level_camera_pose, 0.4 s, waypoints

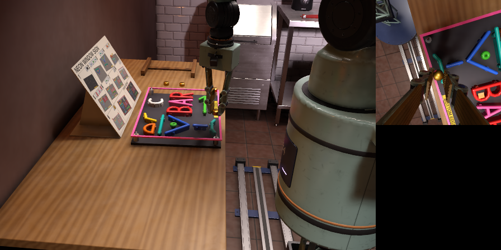R 116 587 1206, 0 100 1, -89 -1 46, 26. Base. Camera 694, 1 48 88, 100 -2 0
R529647552500600501411499546026 B500500500

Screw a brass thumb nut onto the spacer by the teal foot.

R529647531500600500400500490014
